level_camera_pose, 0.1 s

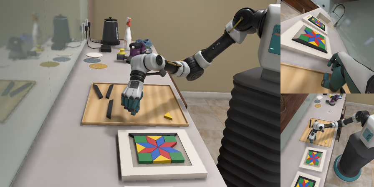R 8 500 977, -2 99 -15, -24 -15 -96, 13, tips 18 27 106, 18 66 107, 6 43 74, -10 40 66, -21 39 60. Base. Camera 548, 2 38 92, 100 -6 0
R502625494498599485476485404013t500500500i500500500m500500500r500500500l500500500 B500500500

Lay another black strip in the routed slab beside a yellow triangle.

R494625507496599488461488409013m500501500
